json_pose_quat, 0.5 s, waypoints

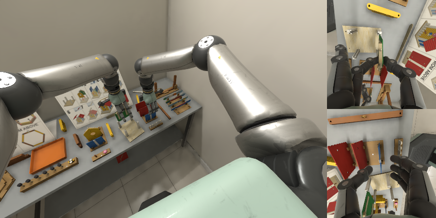R 637 -154 123, 0 0 -100, -99 -17 0, 40, tips 0 -29 145, 23 28 147, 0 28 147, -23 28 147. L 666 22 166, 11 5 -99, 94 33 12, 0, tips 0 9 144, 23 -84 143, 0 -7 145, -23 -84 143. Base. Camera 130 -32 686, 62 -26 -74, -39 -92 0
{"right": {"position": [0.637, -0.154, 0.123], "rotation": [0.000, -0.763, 0.646, 0.000], "gripper": 0.040, "thumb": [0.000, -0.029, 0.145], "index": [0.023, 0.028, 0.147], "middle": [0.000, 0.028, 0.147], "ring": [-0.023, 0.028, 0.147]}, "left": {"position": [0.666, 0.022, 0.166], "rotation": [0.032, 0.575, 0.816, 0.051], "gripper": 0.000, "thumb": [0.000, 0.009, 0.144], "index": [0.023, -0.084, 0.143], "middle": [0.000, -0.007, 0.145], "ring": [-0.023, -0.084, 0.143]}, "base": [0.000, 0.000, 0.000]}

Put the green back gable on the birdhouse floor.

{"left": {"position": [0.666, 0.022, 0.155], "thumb": [0.000, 0.003, 0.141], "index": [0.023, -0.089, 0.139], "middle": [0.000, 0.003, 0.141], "ring": [-0.023, -0.089, 0.139]}}
